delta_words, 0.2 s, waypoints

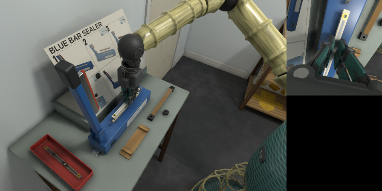R -13 551 514, 0 100 -1, 86 -1 -51, 11. Camera 657, 6 72 69, 100 -8 0

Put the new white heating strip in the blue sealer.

R down 10 tipaway 0 close 11
